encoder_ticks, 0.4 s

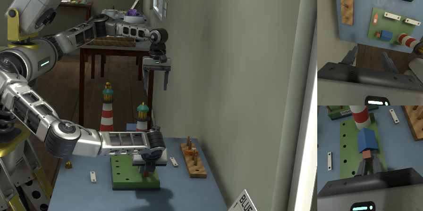R joints 60 28 -73 69 -71 68 -78, 484 -38 61, -18 68 -71, 97 25 0, 15. L joints 125 62 -123 93 -75 87 -54, 450 369 247, 0 0 -100, -98 -17 0, 68. Torso joints 392. Base. Camera 680 -1564 728, -11 96 -28, 99 13 6
2733,2366,1215,2833,1243,2818,1162,15,3467,2756,644,3107,1197,3042,1432,68,392,0,0,2048

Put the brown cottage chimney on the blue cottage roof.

2735,2371,1217,2832,1246,2823,1159,63,3455,2734,651,3096,1211,3028,1503,43,392,0,0,2048
